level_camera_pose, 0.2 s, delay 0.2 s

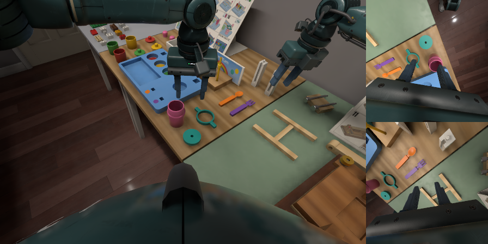R 307 358 454, -17 98 4, 97 16 16, 39. L 20 333 371, -1 100 -1, -100 -1 7, 54. Base. Head 0 51. Camera 503, 0 78 63, 100 0 0
R577589364483598504597516516039 L505583343499600499400499507054 B500500500 E500500

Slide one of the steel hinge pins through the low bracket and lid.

R592596368506600507572491569030
